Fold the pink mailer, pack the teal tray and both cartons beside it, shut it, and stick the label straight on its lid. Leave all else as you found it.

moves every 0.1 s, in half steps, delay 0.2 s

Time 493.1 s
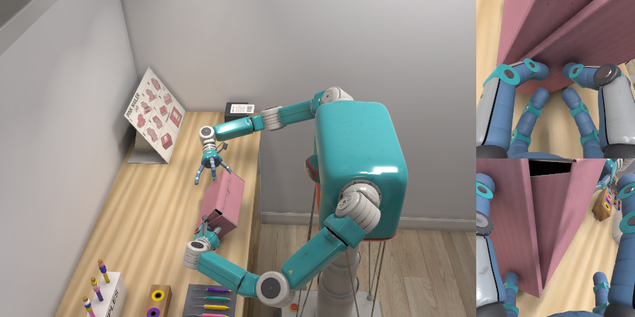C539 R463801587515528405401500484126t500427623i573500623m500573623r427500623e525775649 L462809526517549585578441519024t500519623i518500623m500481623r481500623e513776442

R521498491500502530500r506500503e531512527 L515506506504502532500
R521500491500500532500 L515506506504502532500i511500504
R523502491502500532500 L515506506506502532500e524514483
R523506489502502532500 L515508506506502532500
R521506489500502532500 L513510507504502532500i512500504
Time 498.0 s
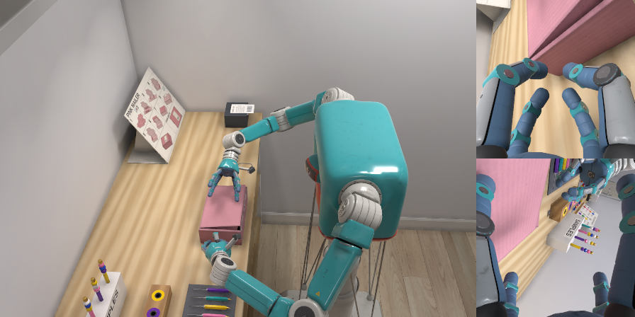C539 R473792559481541411438425479126t500428624i573500623m500573623r427500623e535781656 L465806513482540590598508516024t500519623i519500624m500481623r481500623e534783424

R502508500
R502510500
R500510500
R500510500
R500510500
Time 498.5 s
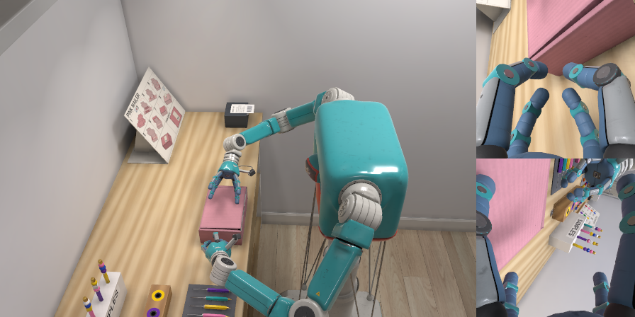C539 R473795559480541411438424480126t500428623i573500623m500573623r427500623e536782655 L465806513482540590598508516024t500519623i519500624m500481623r481500623e534783424

R502508500
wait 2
Rt500498499
R500502500t500497499
R500508500
hold
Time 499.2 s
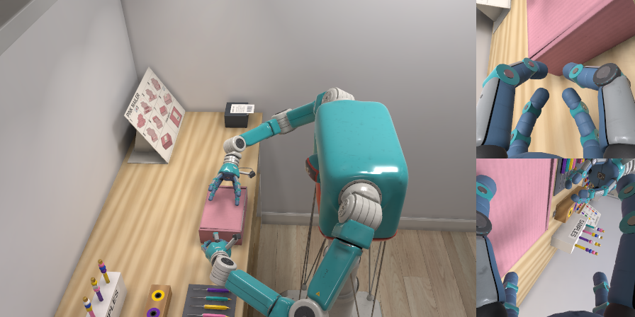C539 R473797559480541411438424480126t500429623i573500623m500573623r427500623e537783655 L465806513482540590598508516024t500519623i519500624m500481623r481500623e534783424

R500496498500500500500t500496499
R500496498t500494498
hold
hold
hold
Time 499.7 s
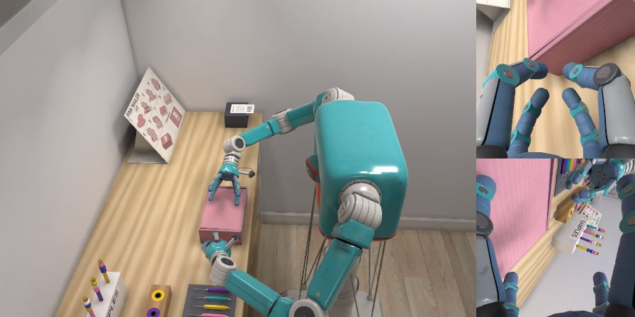C539 R472797559480541411437425480126t500428623i573500623m500573623r427500623e537783655 L465806513482540590598508516024t500519623i519500624m500481623r481500623e534783424

R502498500500500502500
R502494500t500504499i494500500m500493500r506500500 L504492498496498500500t500502500i501500500m500498500r498500500
R500476500t500511500i488500500m500487500r512500500 L515478494488488503500
R499456508t500512500i489500500m500488500r512500500 L527464491483480506500
R508452531t500510500i489500500m500489500r511500500 L535460488481478506500
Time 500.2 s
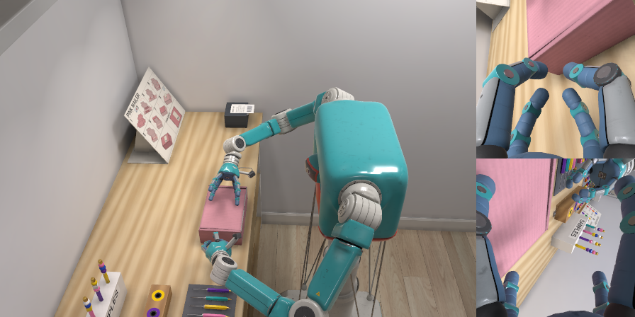C539 R473796559480541411437425480126t500430623i569500624m500569623r431500624e537783655 L465805512480543588598508518026t500520623i520500624m500481623r480500623e534782423

R516456554t500507500i489500500m500488500r511500500 L535458488479480509500
R523454574t500505500i489500500m500488500r511500500 L533456490479480509500
R525458578t500505500i489500500m500488500r511500500 L531458490481478506500
R522462566t500506500i489500500m500488500r511500500 L529460489481478506500
R516472548t500508500i489500500m500488500r511500500 L523466491485480506500
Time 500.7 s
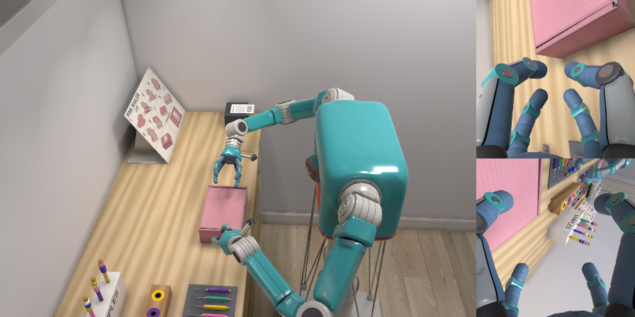C539 R476784572479541411438424480092t500444623i551500624m500550623r449500623e540777663 L474795509461556573592520534028t500521623i520500624m500479623r479500623e537770412

R509486525t500509500i489500500m500488500r512500500 L511480495492488503500
Rt500509500i488500500m500488500r512500500
Rt500508500i487500500m500488500r512500500
Rt500512500i487500500m500487500r513500500
Rt500512500i488500500m500494500r512500500
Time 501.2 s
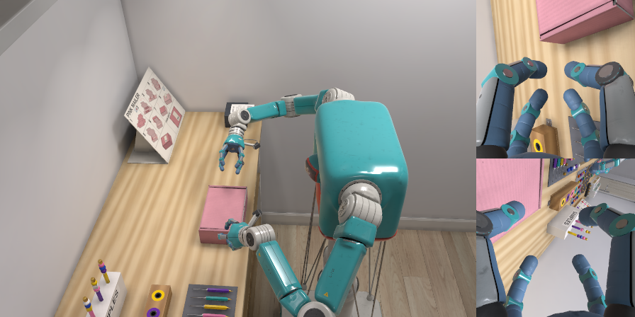C539 R478780581480541411438424480063t500456623i535500624m500533623r465500624e546774670 L477790507451561562587526542028t500521623i520500624m500479623r479500623e538770411

Rt500513500i493500500m500494500r506500500
Rt500513499i495500499m500496499r505500499
Rt500504499i493500498m500493498r507500498
Rt500511495i480500491m500480491r520500491
Rt500503500i499500500m500499500r501500500
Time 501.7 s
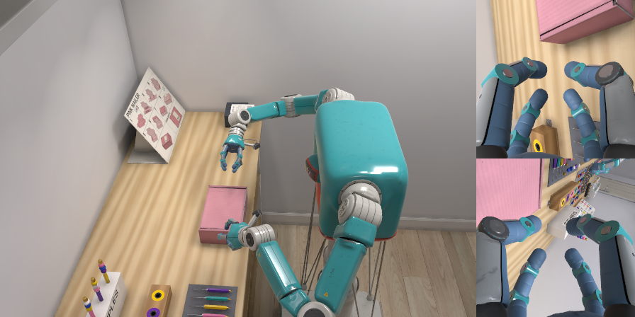C539 R478780581480541411438424480034t500475623i522500623m500522623r478500623e546774670 L477790507451561562587526542028t500521623i520500624m500479623r479500623e538770412

Rt500509498i491500496m500491496r509500496 B500500498
Rt500499503i509500504m500509504r491500504 B498500492
B495500481
R504496502t500497502 B492500470
Ri504500501 B490499459
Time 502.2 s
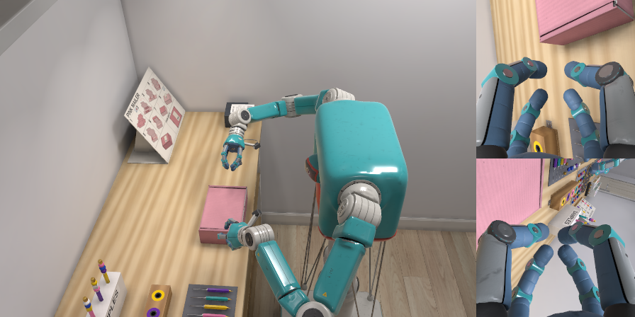C539 R479780582479541411437424481020t500481622i514500621m500515621r485500621e547774670 L477790508452561563588526541028t500521623i520500624m500479623r479500623e537770412

R502496502 L502498502 B488498450
R500498502 B485497440
B483497430
R504496500 L502496500 B482495421
B481494412
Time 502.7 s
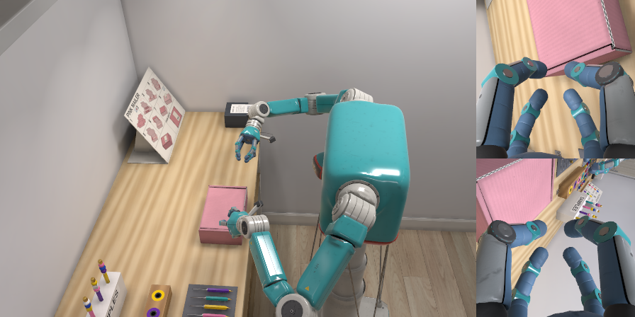C539 R493780595465541415435424490027t500479623i520500623m500520623r480500623e572774672 L480790523463561570593526527028t500521623i520500624m500479623r479500623e525770418

R500500502 B480493403
L500498502 B480492398
L502498500500502500500 B481490396
B482488396
B483487396
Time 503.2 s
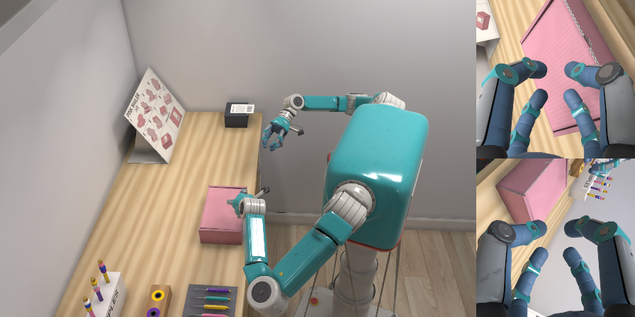C539 R520780612445540427435424507027t500479623i520500623m500520623r480500623e614774667 L489790546481561577596526503028t500521623i520500624m500479623r479500623e506770432

B485486402
B487484410
B489482417
B491481425
B493480437
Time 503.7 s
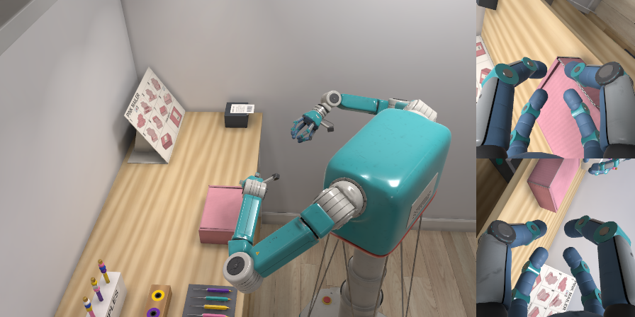C539 R548780624429540443439424523027t500479623i520500623m500520623r480500623e654774653 L502790567502561579594526478028t500521623i520500624m500479623r479500623e490770453

B495478452
R498498500 B497477468
L498498498500498500500 B501476481
B507475482
B514474483
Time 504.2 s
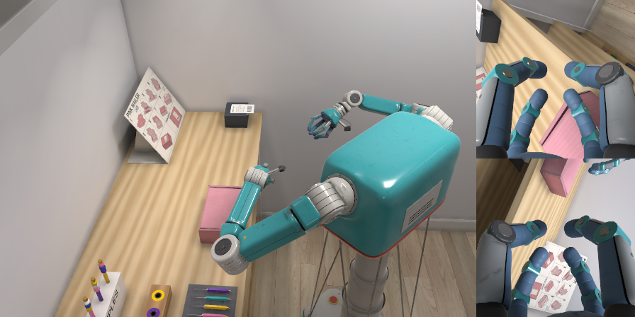C539 R564780629421540454443424532027t500479623i520500623m500520623r480500623e675774640 L510790579513561578590526464028t500521623i520500624m500479623r479500623e481770469

B522474481
B529474472
R498498500 B534474461
B538473453
B542472448
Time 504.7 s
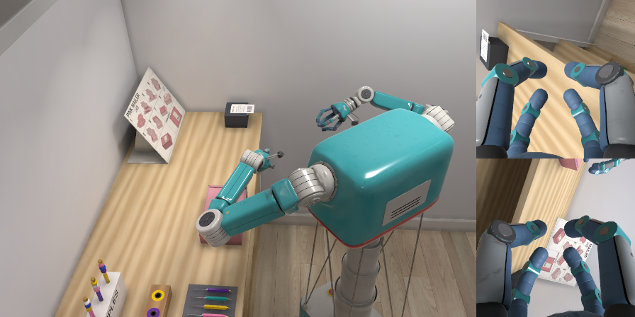C539 R574780644414541468449424540027t500479623i520500623m500520623r480500623e685774637 L512790604525561575583526451028t500521623i520500624m500479623r479500623e468770497

B542470447
R502498502 L502498502 B541469449
B538468456
B533466465
L500498498 B526465476
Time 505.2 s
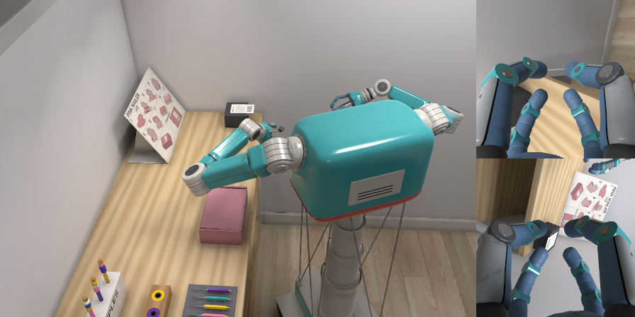C539 R593780668409541491461424553027t500479623i520500623m500520623r480500623e698774632 L523790647544561566567526430028t500521623i520500624m500479623r479500623e452770554

B519463488
R500496496 B511462502
L499496494 B503461514
R497496494
hold
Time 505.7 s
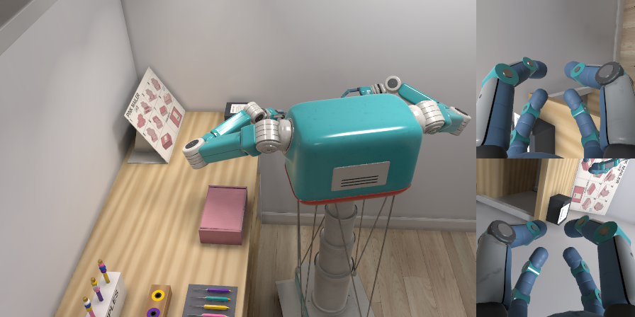C539 R604780680409541503468425558027t500479623i520500623m500520623r480500623e705774629 L532790667552561559557526422028t500521623i520500624m500479623r479500623e449770590

L500496500
hold
hold
hold
R502496498
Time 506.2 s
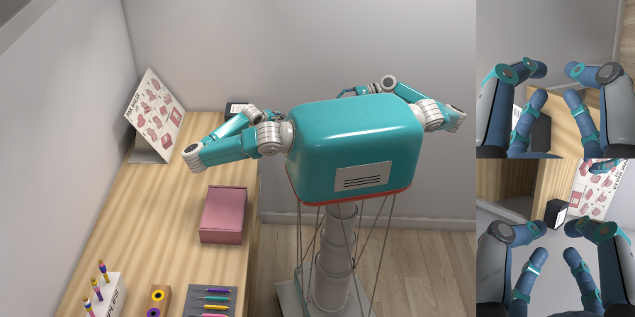C539 R600780680409540500466424556027t500479623i520500623m500520623r480500623e702774634 L528790665550561561560526425028t500521623i520500624m500479623r479500623e448770584

hold
hold
L498502518502486502500 B500500501
L496508537506472503500
L494514549506468503500
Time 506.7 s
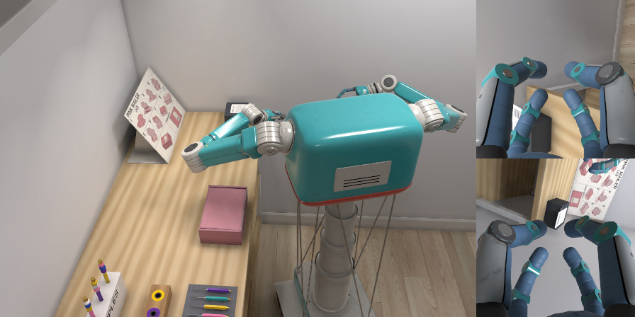C539 R600780680409540500467424556027t500479623i520500623m500520623r480500623e703774633 L528790666549561562561527425028t500521623i520500624m500479623r479500623e448770585

R504498498 L496510549507466505500
R505494491 L499504544509466505500
L495504547509466505500
L492504551507466505500
L494504549507464505500
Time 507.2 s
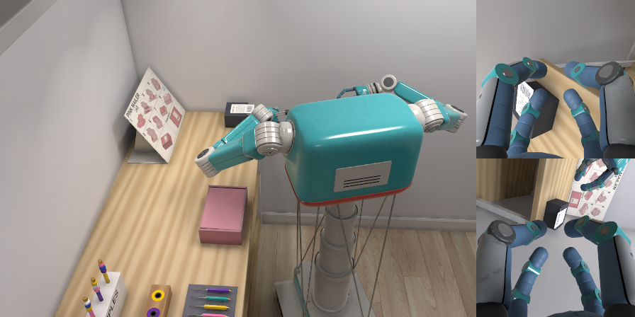C539 R600780680409540500466424556027t500479623i520500623m500520623r480500623e702774634 L526793679525558578580533450028t500521623i520500624m500479623r479500623e459782592

L495502547509464505500e551522536
R500496498 L493500545508466503500
L491502547508466503500
L494502549509466505500
R500498498 L496500549507466505500
